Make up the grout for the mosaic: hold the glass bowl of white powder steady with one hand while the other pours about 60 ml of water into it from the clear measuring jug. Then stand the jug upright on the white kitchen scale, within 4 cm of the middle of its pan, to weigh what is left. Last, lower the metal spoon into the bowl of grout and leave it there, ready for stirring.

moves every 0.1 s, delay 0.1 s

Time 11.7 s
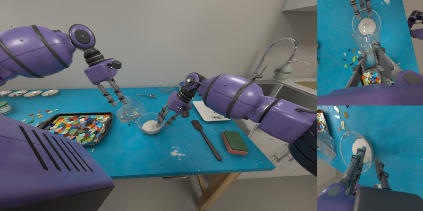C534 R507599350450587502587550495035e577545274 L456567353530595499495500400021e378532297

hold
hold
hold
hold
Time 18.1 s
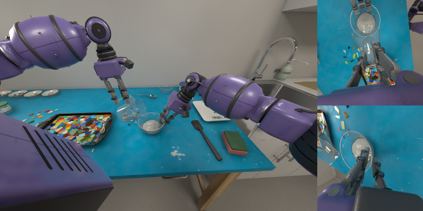C534 R507599350450587503587550495017e578544274 L460565352514599499495500400021e386526306

hold
L500499500
hold
hold
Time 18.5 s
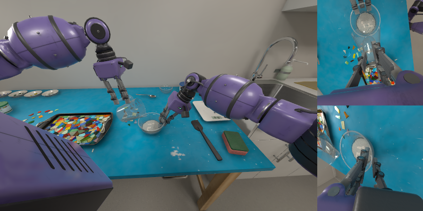C534 R507599350450587503587550495017e577545274 L460565353514599499495500400021e385526305

hold
hold
L500499500500500499500
hold
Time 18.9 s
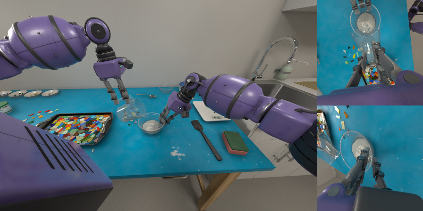C534 R507599350450587503587550495017e577545274 L460565353514599499495500400021e385525305

hold
hold
hold
hold
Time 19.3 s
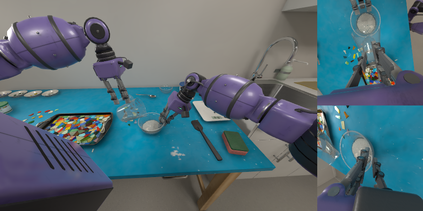C534 R507599350450587503587550495017e577545274 L460565353515599499495500400021e385526305

hold
hold
hold
hold
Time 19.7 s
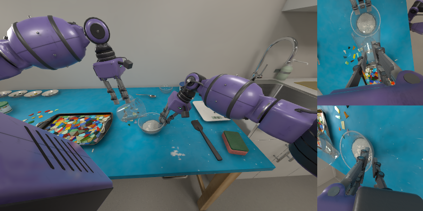C534 R507599350450587503587550495017e577545274 L460565353515599499495500400021e385526305

hold
hold
hold
hold
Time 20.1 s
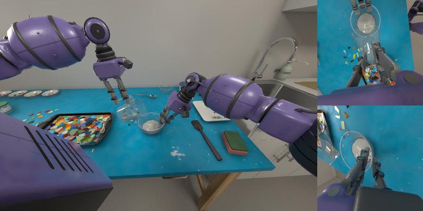C534 R507599350450587503587550495017e577545274 L460565353515599499495500400021e385526305

hold
hold
hold
hold
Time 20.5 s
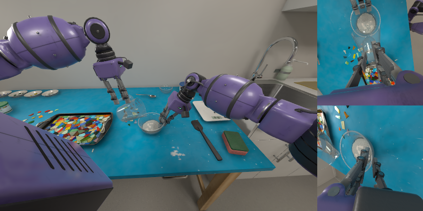C534 R507599350450587503587550495017e577545274 L460565353515599499495500400021e385526305

hold
hold
hold
hold
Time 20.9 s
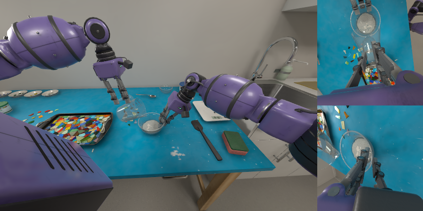C534 R507599350450587503587550495017e577545274 L460565353515599499495500400021e385526305

hold
hold
hold
hold
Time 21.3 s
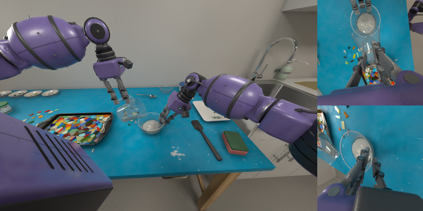C534 R507599350450587503587550495017e577545274 L460565353515599499495500400021e385526305

R500500500500500500525 L498500500500500498500
L496501500500500495500
L493503500500500491500
L490504500500500487500
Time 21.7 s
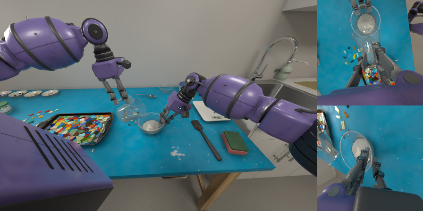C534 R507599350450587503587550496017e577545274 L459566353518598499495500400021e383527303

L487503501499500484500
L485503501499500482500
R501499500 L483502501499500482500
R502497500 L482501501499500482500
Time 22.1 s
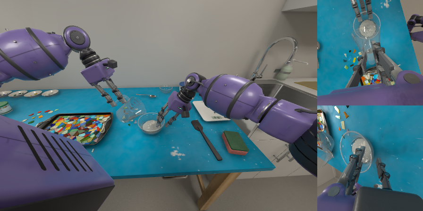C534 R507599350450587503587550495042e577545274 L454567353540592498495500400021e376535293

R503491500 L484499501499500482500
R505486499 L487499502499500482500
R509480498 L497499504499500483500
R512477495 L510500507500499485500
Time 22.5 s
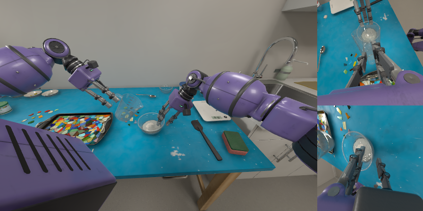C534 R508595350450587503587550495042e578543274 L447568353564577497495500400021e371547284

R514476487 L526501510500499488500e504513507
R516478478 L539502512500499489500e507507515
R518481468 L547502514500499490500
R520485460 L551502514500499490500
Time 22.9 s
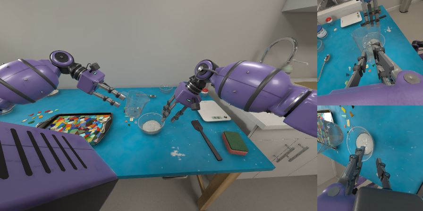C534 R514585345450587503587550496042e586538269 L457569358578562497496500400021e373553287

R519487460e533491471 L553502515500498490500
R516491464e528493472 L553503515500498490500
R511494473e519497480 L552503515500499490500
R507496483e511499488 L551503516500499490500
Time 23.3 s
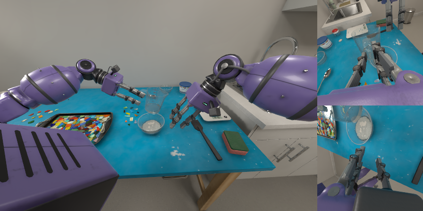C534 R522579328451587504587549496042e600534257 L479570364586550499498500400021e378555298

R503499492e505498494 L551503516500498490500
Re500499500 L552503516500498491500
L552504516500498493500
L551506517500498494500
